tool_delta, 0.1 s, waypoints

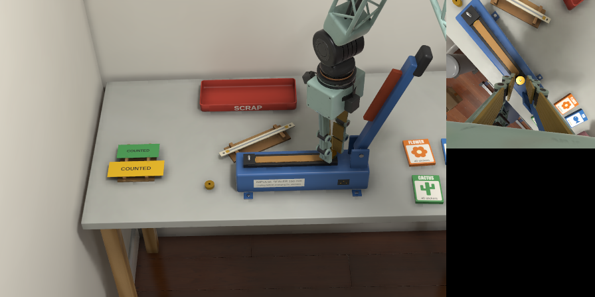R 202 1370 1298, 1 100 0, 71 -1 70, 33. Base. Camera 1486, -4 72 69, 100 5 0

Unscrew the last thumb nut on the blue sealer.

R500500500500500498489 B500500500
